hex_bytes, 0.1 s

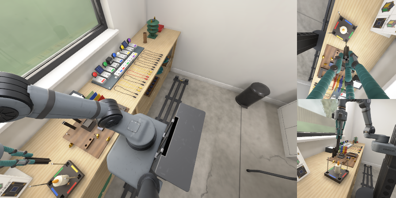R -524 535 21, 0 100 1, -75 1 -66, 22. Base. Camera 839, 0 85 53, 100 0 0

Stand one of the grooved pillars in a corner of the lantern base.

8198098177FA7FF812FFE800800800
